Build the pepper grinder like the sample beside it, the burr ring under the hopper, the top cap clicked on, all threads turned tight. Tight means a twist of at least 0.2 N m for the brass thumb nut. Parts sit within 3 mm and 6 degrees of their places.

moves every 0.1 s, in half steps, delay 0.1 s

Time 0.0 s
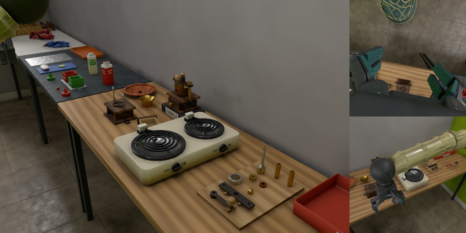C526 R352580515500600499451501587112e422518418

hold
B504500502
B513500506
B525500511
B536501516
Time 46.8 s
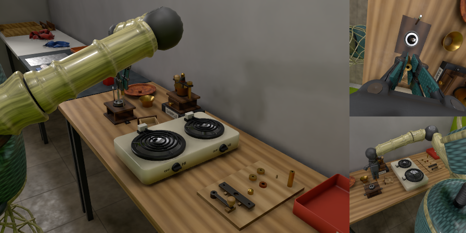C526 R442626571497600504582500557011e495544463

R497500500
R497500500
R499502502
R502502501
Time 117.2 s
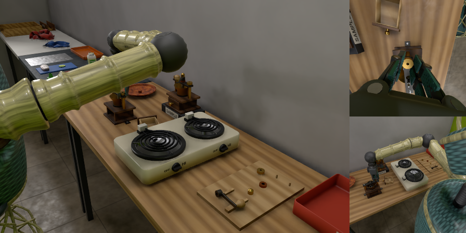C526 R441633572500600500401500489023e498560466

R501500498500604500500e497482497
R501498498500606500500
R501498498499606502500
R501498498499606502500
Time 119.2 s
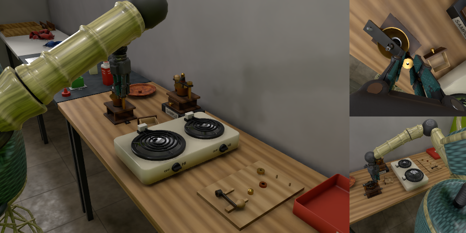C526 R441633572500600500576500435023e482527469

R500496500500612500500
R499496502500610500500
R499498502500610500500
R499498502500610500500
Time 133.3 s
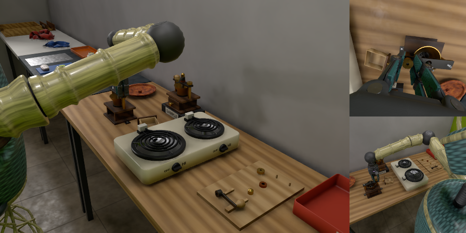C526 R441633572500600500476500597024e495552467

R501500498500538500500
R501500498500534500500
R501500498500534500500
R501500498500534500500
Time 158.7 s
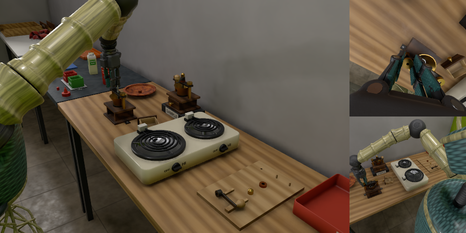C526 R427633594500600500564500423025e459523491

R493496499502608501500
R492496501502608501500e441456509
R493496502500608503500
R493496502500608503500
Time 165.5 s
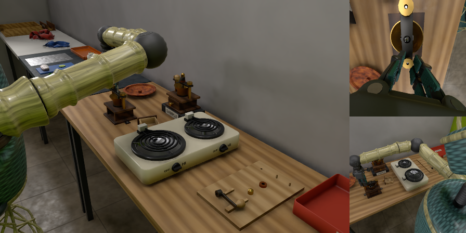C526 R426632594500600500402500479023e483564489

R498500499500596500500
R498500499500604500500
R498500499502606501500
R497500500500606503500
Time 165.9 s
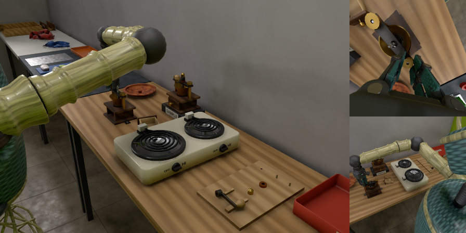C526 R426632594501600501414500551023e482560488

R497498500500606503500
R497498500499606502500
R497498500500606500500
R497498500502606501500
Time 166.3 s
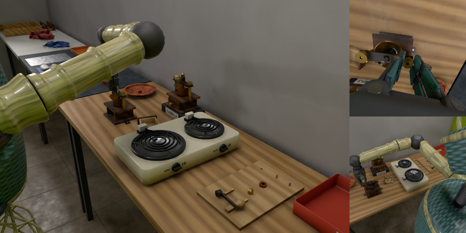C526 R426633594501600500476500597023e480555489

R497498500502606501500
R497498500500606503500
R497498500500606503500
R497498500502606501500
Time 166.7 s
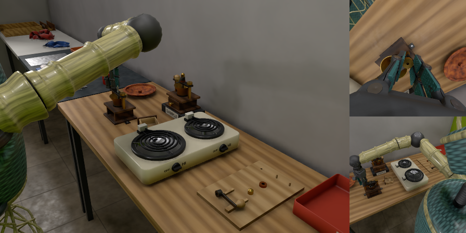C526 R426633594500600500560500580023e478550489

R497498500500606500500
R497498500500606500500
R497498500502606501500
R497498500502606501500
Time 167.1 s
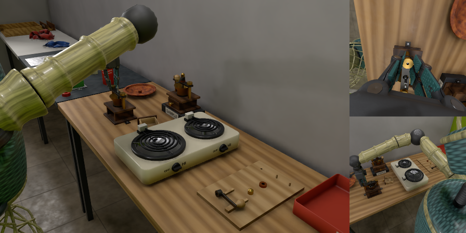C526 R426633594501600500599499513023e475543489

R497496500500604503500
R497496500500606503500
R497496500502610501500
R497496500502612501500
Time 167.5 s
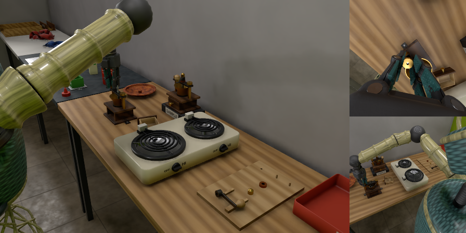C526 R426633594501600500578500437023e470536489

R496496502502610501500e462452505
R496496502500610500500
R496496502500612500500
R496496502502612501500
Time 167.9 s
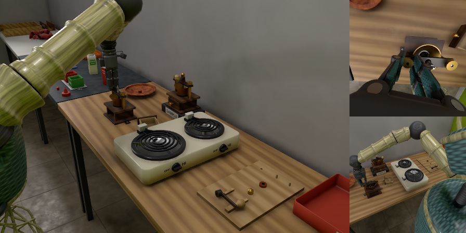C526 R426633594501600500517500401023e462526490

R496496502502610501500
R496496502502610501500
R496496502502610501500e444454508
R496496502502578501500
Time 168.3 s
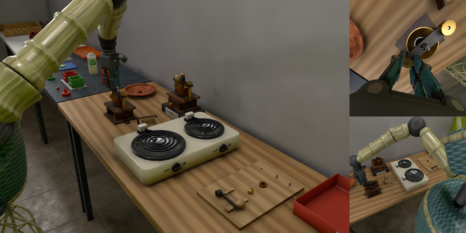C526 R426633594501600500439501421023e452517492

R496496502502534501500
hold
hold
R496496502500498500511
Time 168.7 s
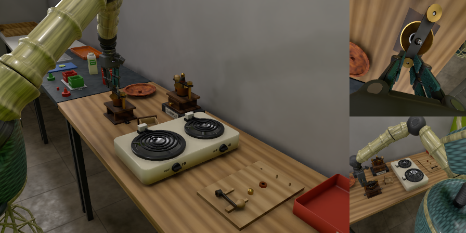C526 R426633594501600500427501431023e450515492

hold
R497498500
hold
R503500500500486500500
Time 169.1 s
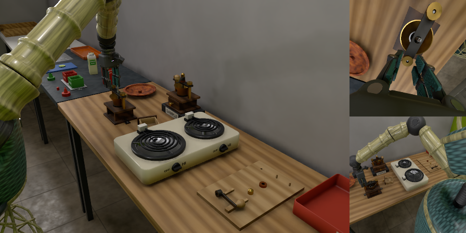C526 R426632594501600500428501431034e449515492

R500500500500446500500
R500500500498408499500
R501502498498392499500
R503502500498388499500
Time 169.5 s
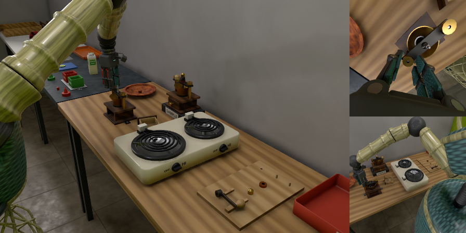C526 R426632594500600500477500403034e458522491

R500502500501388498500
R500500500501390498500
R498500499498390499500e532538495
R500500500498390499500
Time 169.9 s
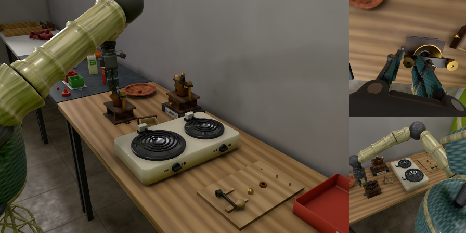C526 R426632594501600500565500424034e467531490

R500500500498390499500
R501500498500390500500
R500502500500392500500
R498502499501394498500
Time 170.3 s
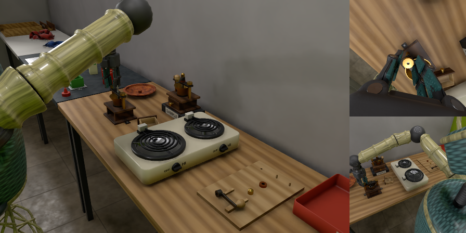C526 R426633594500600500599500485034e473540489

R498500499500394497500
R500500500498394499500
R500500500498394499500
R500502500500394500500
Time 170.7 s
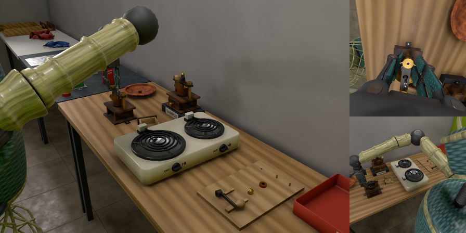C526 R426633594501600500580499560034e477548489

R498500499500394500500
R500500500498396499500
R500500500500396497500
R499500502501394498500
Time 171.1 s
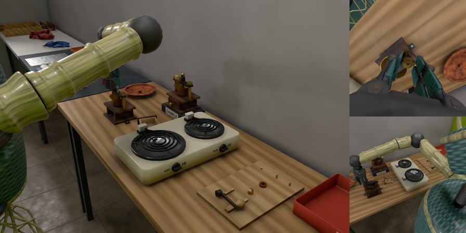C526 R426633594501600500514500599034e479554489

R500500500500394500500
R501500498498394499500
R498500499498394499500
R497500500498394499500
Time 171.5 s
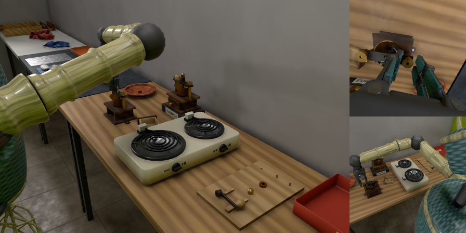C526 R426632594500600500431500573034e481559488

R499500502501396498500
R500502500501396498500
R501500498498394499500
R498500499498394499500
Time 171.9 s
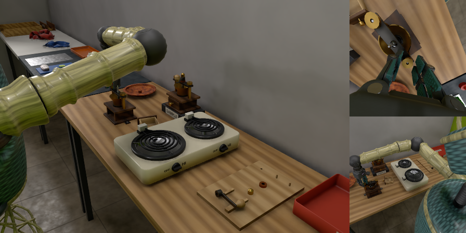C526 R426632594501600500400501503034e482563489

R497500500500410500500
R500500500500450500500
hold
hold
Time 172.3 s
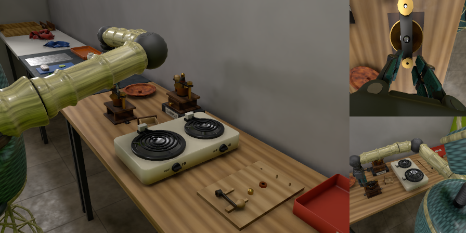C526 R426633594500600500404500471034e483565489

hold
hold
R498500499500500500487
hold
hold
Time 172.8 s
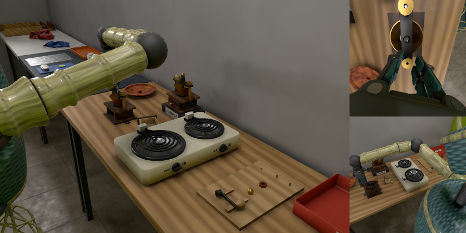C526 R426633594500600500404500471023e483565489

hold
R497500500500516500500
R497500500500558500500
R498500499500592500500
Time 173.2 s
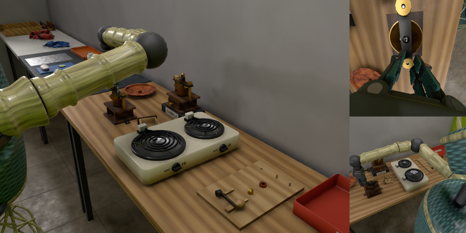C526 R426633594501600500400501499023e482564489

R498500499502604501500
R498500499502606501500
R497498500500606503500
R497498500499606502500
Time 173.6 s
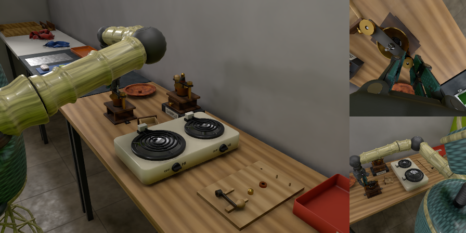C526 R426633594501600501422500563023e482560488

R497498500499606502500
R497498500502606501500
R497498500502606501500
R497498500502606501500
